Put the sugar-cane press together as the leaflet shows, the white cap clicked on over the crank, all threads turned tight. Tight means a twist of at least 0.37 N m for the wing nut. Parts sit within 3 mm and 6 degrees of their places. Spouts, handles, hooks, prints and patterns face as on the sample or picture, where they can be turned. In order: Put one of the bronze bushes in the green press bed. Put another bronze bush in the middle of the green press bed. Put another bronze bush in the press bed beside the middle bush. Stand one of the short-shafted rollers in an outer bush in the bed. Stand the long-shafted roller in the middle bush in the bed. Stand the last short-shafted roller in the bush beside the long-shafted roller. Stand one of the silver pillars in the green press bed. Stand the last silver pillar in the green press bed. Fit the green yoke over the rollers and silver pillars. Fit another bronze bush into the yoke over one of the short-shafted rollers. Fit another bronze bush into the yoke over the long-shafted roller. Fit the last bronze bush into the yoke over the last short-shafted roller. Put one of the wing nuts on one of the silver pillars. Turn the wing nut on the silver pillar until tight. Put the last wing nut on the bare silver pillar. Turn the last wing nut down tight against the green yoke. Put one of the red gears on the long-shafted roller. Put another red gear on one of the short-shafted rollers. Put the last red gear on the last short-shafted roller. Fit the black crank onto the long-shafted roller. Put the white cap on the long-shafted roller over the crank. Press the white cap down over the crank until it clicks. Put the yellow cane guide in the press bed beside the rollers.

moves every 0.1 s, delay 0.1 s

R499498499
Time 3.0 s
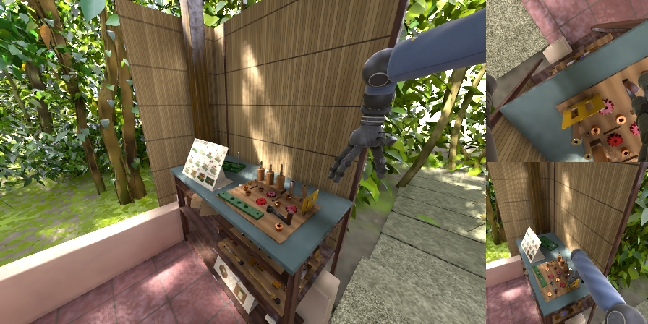C520 R605562384499600499401499490152t500408677i515590678m485590678e640457279 E494520

E510509
E536532
E568561
E594585
E602593
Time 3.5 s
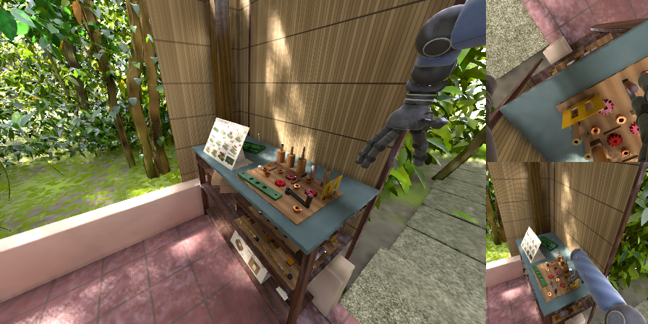C532 R638558357499600500401499513152t500408677i515590678m485590678e648452246 E507532

E590581
E560554
hold
hold
hold
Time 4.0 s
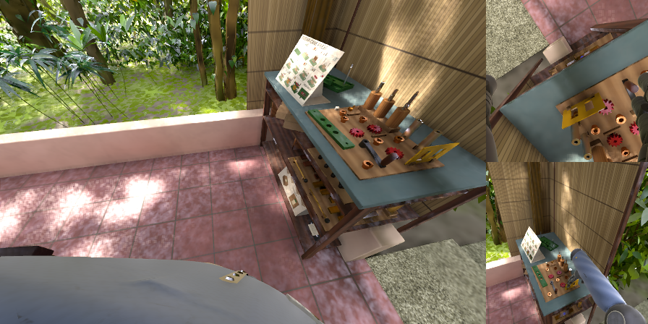C548 R671552310499600500410499543152t500408677i515590678m485590678e646446202 E525548

hold
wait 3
R498497499
R498494499e502498501
R498490499e503493501
R499487500e503489501
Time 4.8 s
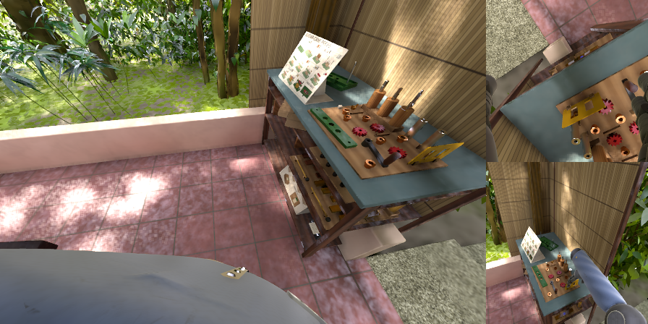C548 R672551309499600500410499544152t500408677i515590678m485590678e646447201 E526549

R499484500e503487501
R498481500e503484501
R498477499e502481501
R498474499e501480501
R498473500e500480501
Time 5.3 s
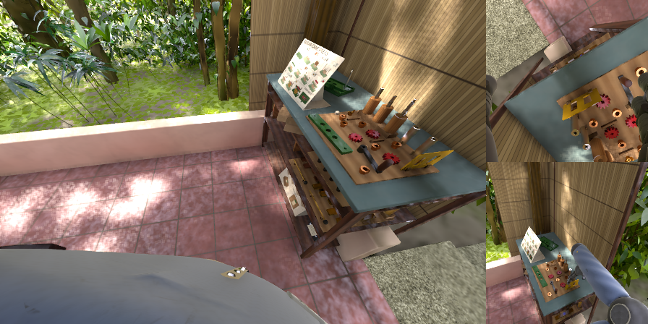C548 R672551309499600500410499544152t500408677i515590678m485590678e646447201 E526549

R499475500e500480502
R499478499e502481501
R499478499e502481501
R498479500e503482501
R498479500e503482501
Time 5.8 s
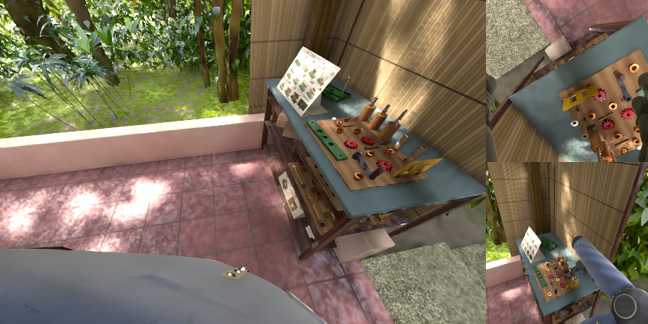C548 R672550309499600500410499544152t500408677i515590678m485590678e645447201 E526549

R498478499e502481501
R498478499e502481501
R498477500e502481501
R499478500e503482502
R499477499e502481501
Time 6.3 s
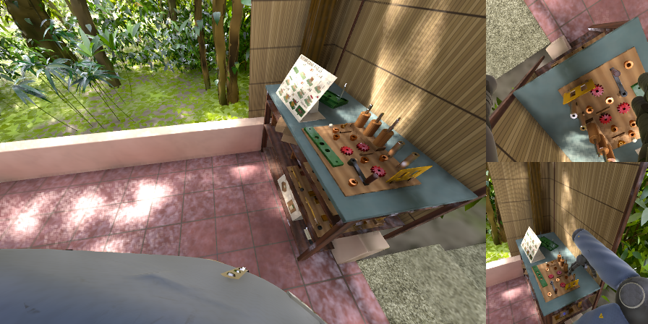C548 R672550309499600500410499544152t500408677i515590678m485590678e645447201 E526549

R498478499e502481501
R498479500e503482501
R498479500e503482502
R498477499e502481501
R498477499e502481501
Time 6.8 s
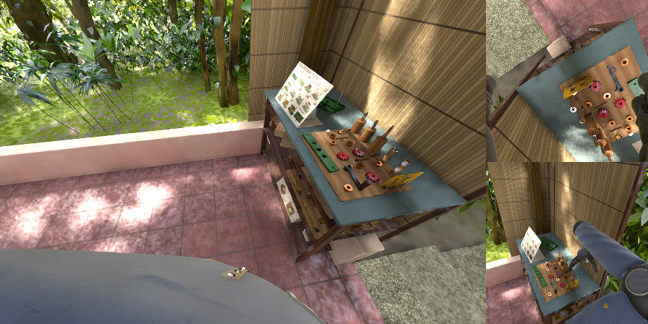C548 R672550309499600500410499544152t500408677i515590678m485590678e645445201 E526549

R498478499e503482501
R498478500e502481501
R498478500e502481502
R498479499e503482501
R498478499e503482501
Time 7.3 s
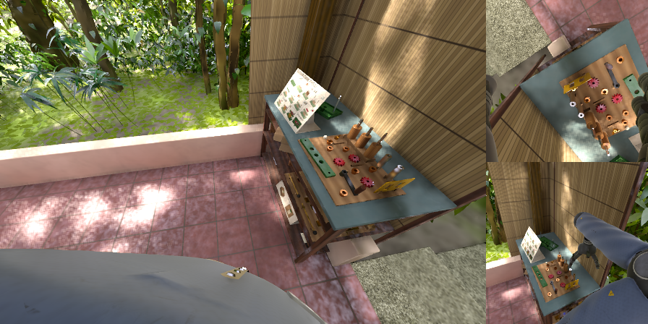C548 R672550309499600500410499544152t500408677i515590678m485590678e645445201 E526549

R499478499e503482501
R498478500e502481502
R498478500e502481502
R498478499e502481501
R498478499e503482501
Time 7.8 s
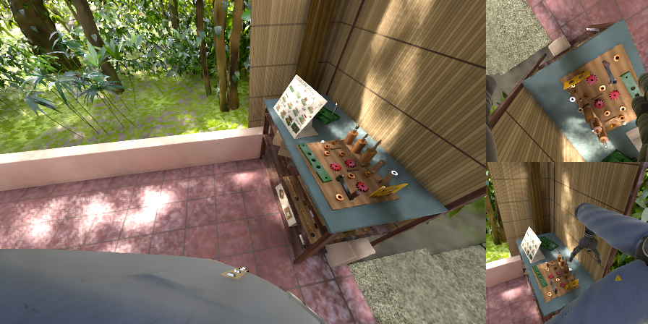C548 R672550309499600500410499544152t500408677i515590678m485590678e645447201 E526549

R498477499e503482501
R498478500e503482502
R498478500e502481502
R498479499e502481501
R498478499e502481501
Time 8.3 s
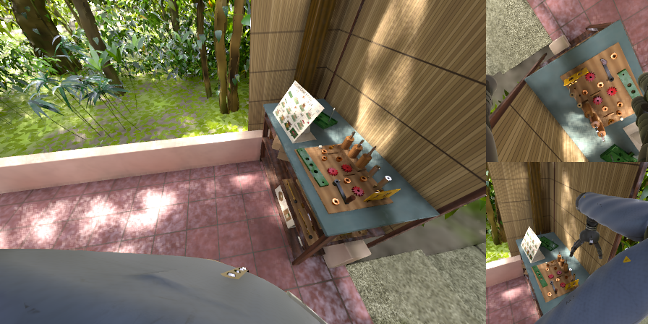C548 R672550309499600500410499544152t500408677i515590678m485590678e645447201 E526549

R498478499e503482501
R498479500e503482501
R498481500e504483502
R498484499e505485502
R498488499e505489501
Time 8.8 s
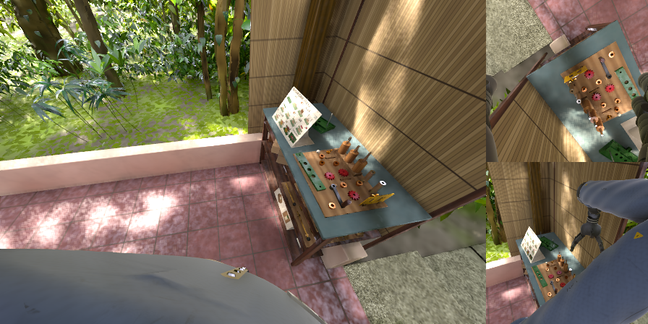C548 R672551309499600500410499544152t500408677i515590678m485590678e645447201 E526549

R498492499e503494501
R498495499e502499501
hold
hold
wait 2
B501502499
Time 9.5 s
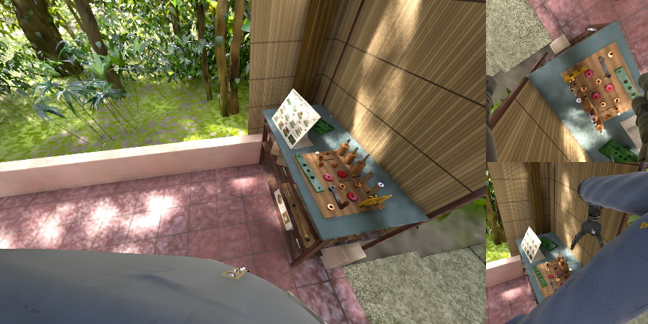C548 R672552309499600500410499544152t500408677i515590678m485590678e646446201 E526549

B504506497
B506510494
B508514492
B510518491
B513521489
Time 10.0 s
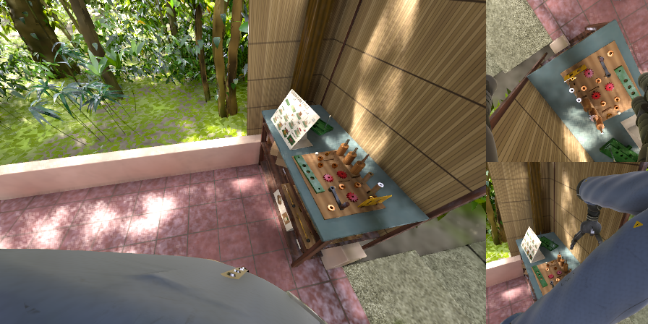C548 R671552309499600500410499544152t500408677i515590678m485590678e645446202 E526549

B515524487
B517528485
B519532483
R497498500 B521535481
B523537480
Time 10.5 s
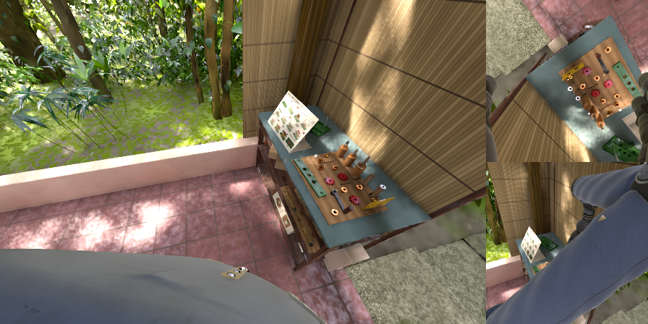C548 R671552309499600500410499544152t500408677i515590678m485590678e645446202 E526549

B525540478
B526544477
B528547475
B530549474
B532551472
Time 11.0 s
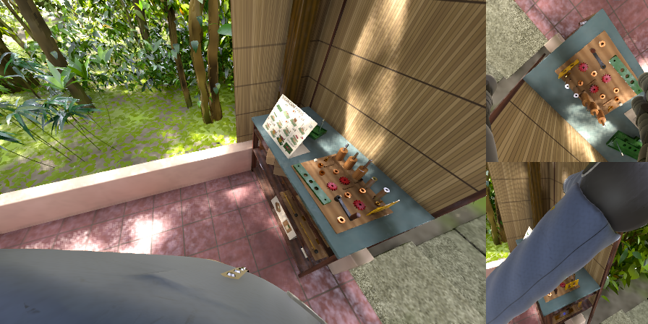C548 R671552309499600500410499544152t500408677i515590678m485590678e645446202 E526549

B533553471
B534555470
B535557469
B536559468
B538561468
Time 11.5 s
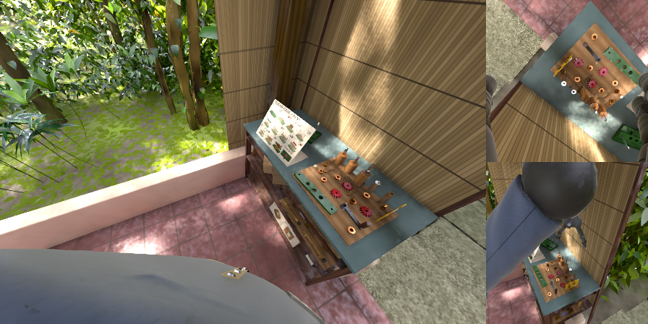C548 R672552309499600500410499544152t500408677i515590678m485590678e646446201 E526549

B539562467
B539562466
B539563466
B540563466
B540564465
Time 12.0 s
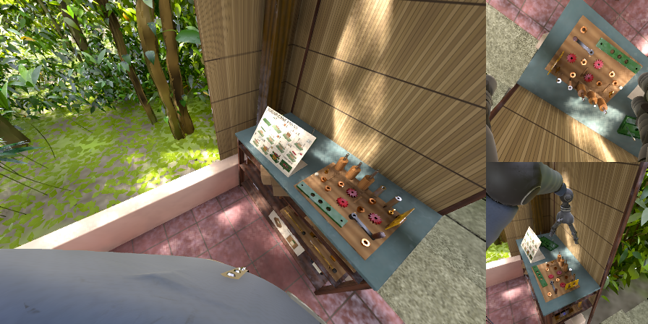C548 R672552309499600500410499544152t500408677i515590678m485590678e646446201 E526549

B540564465
B540564466
B539563466
B539563466
B539563466
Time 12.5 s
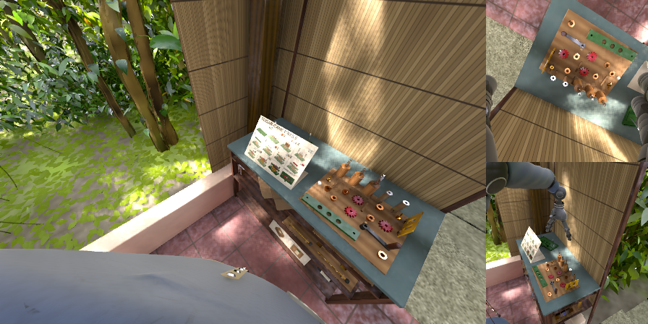C548 R672552309499600500410499544152t500408677i515590678m485590678e646446201 E526549

B538561467
B538560467
B537558468
B536557469
B534555470
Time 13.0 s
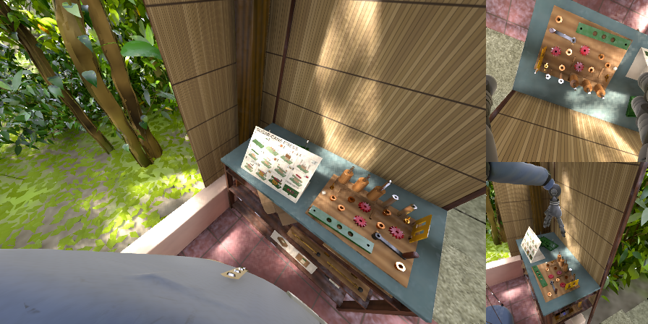C548 R672552309499600500410499544152t500408677i515590678m485590678e646446201 E526549

B533554471
B532552473
B530549474
B528546475
B527543476
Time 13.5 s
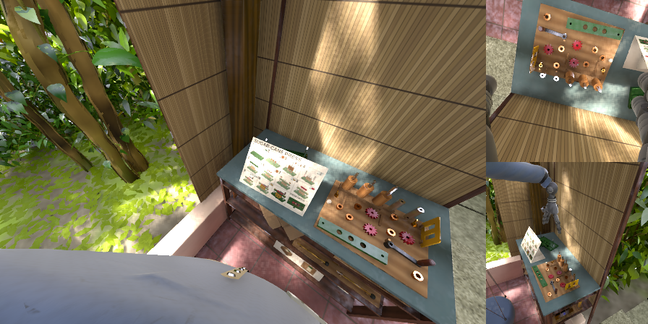C548 R672552309499600500410499544152t500408677i515590678m485590678e646446200 E526549

B525541478
B523538480
B521535481
B519531483
B517528485
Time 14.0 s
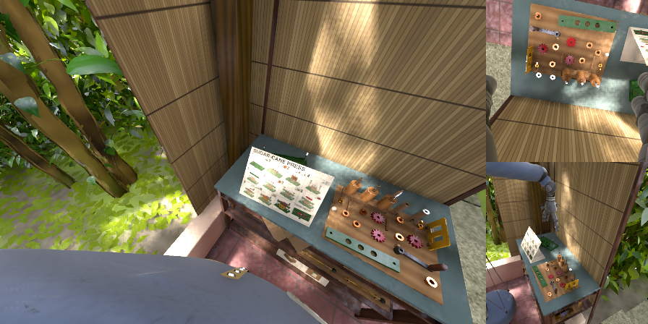C548 R672552309499600500410499544152t500408677i515590678m485590678e646446200 E526549

B515525487
B513521488
B510517490
B508514493
B506510495
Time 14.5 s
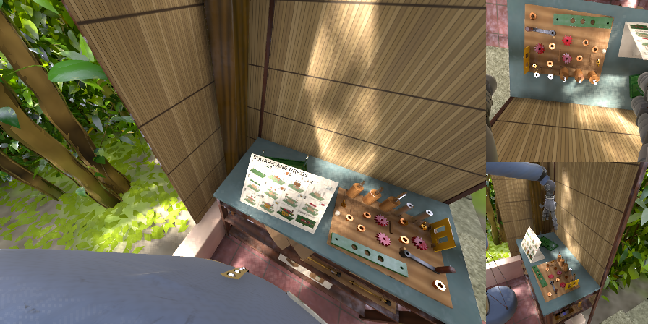C548 R672552309499600500410499544152t500408677i515590678m485590678e646446200 E526549

B504506497
hold
hold
hold
hold
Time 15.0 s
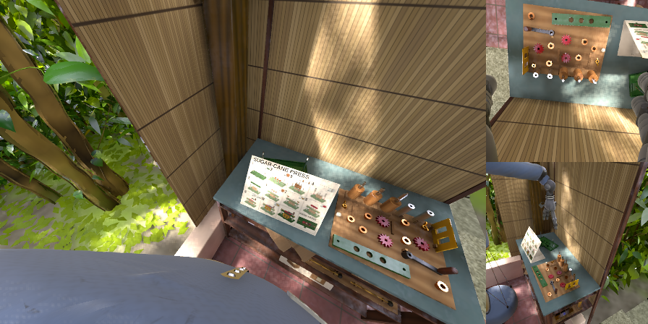C548 R672552309499600500410499544152t500408677i515590678m485590678e646446200 E526549

hold
E498500
E481499
E452496
E419494
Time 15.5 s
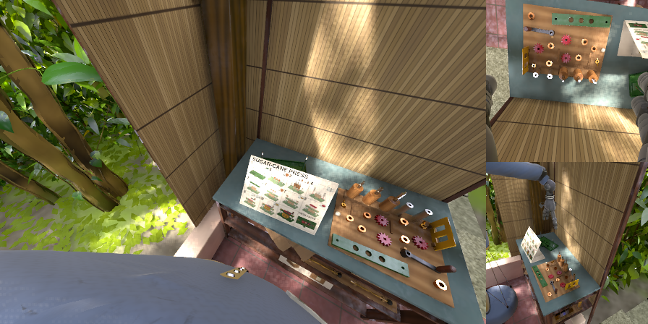C548 R670552312499600500409499542152t500408677i515590678m485590678e646446203 E525549

E395492
E386491
E397492
E425494
hold
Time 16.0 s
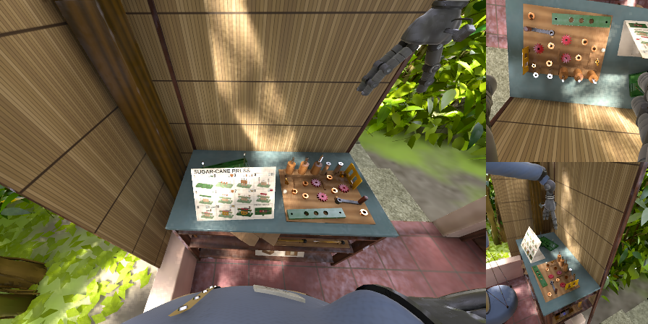C546 R609552384499600499400499493152t500408677i515590678m485590678e641447277 E496546

hold
hold
hold
hold
hold
hold
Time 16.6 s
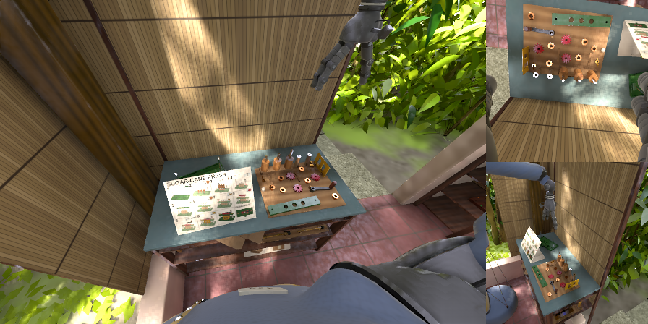C546 R585553398499600499402499478152t500408677i515590678m485590678e633447297 E487546

R501502498t500508500i500492500m500492500
R503507497t500512500i500488500m500488500
R507515496500501500500t500511500i500489500m500489500
R510522496t500509499i500490499m500490499
R515531495501501500500t500507499i500489499m500489499
R519538494501502500500t500506500i500489500m500489500
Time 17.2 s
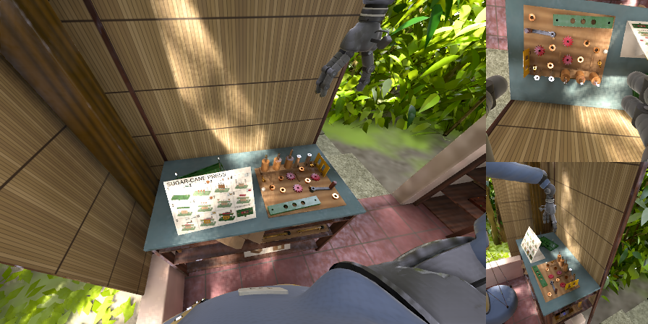C546 R589559397499600499402499479132t500422677i515576678m485576678e637451298 E487546

R521543493t500506500i500488500m500488500
R521546493500502499500t500507500i500488500m500488500
R520546493t500508500i500488500m500488500
R520543493501501500500t500508500i500488500m500488500
R518538493501501500500t500509500i500488500m500488500
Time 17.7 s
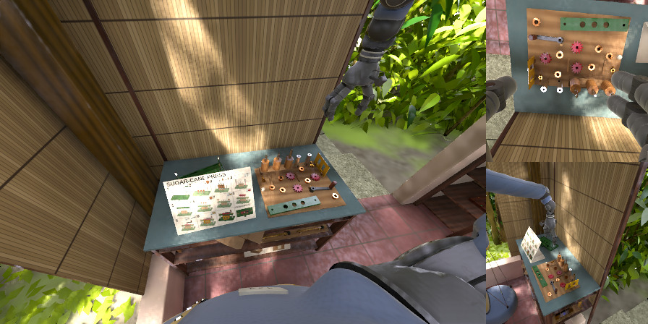C546 R601586394500600499402500482100t500434677i515556678m485556678e651466300 E487546

R516533494501502499500t500509500i500488500m500488500
R512526495t500510500i500488500m500488500
R508519496t500510500i500488500m500488500
R505512497t500510500i500488500m500488500
R503507498t500512500i500495500m500495500
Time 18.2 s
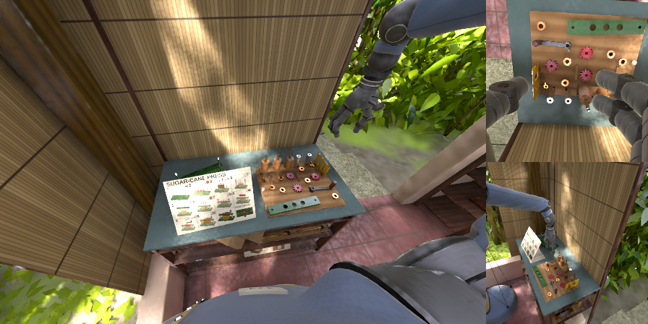C546 R608601392500600500401500484070t500447677i515540678m485540678e656473301 E487546

R501502498t500512500i500495500m500495500
Rt500512500i500497500m500497500
Rt500501500i500499500m500499500
Rt500507498i500492498m500492498
Rt500504500i500499500m500499500
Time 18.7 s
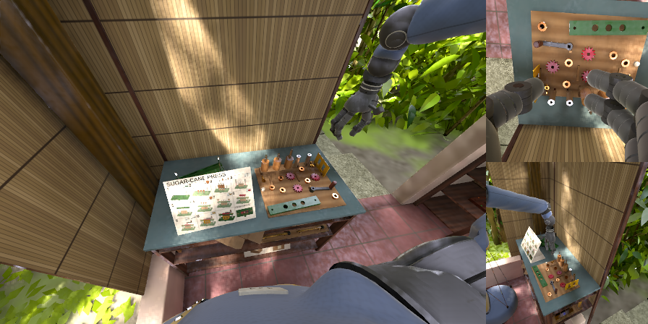C546 R609603392500600500401500484048t500462677i515532678m485532678e657474302 E487546

Rt500505500
R498498498t500500501i500501501m500501501
R497497497t500508498i500494499m500494499
Rt500502500i500501500m500501500
Ri500502500m500502500
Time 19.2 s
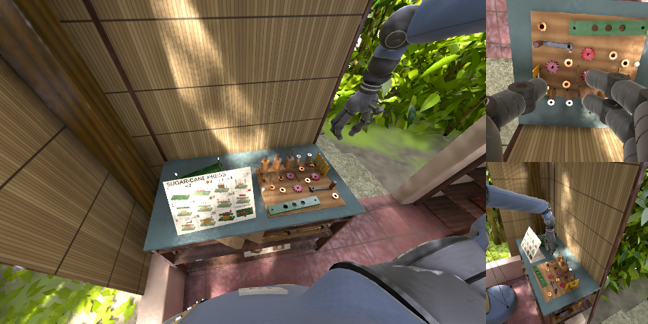C546 R609603392500600500401500484038t500468676i515528678m485528678e657474301 E487546

hold
hold
hold
hold
R500498498500501500500
R502498498
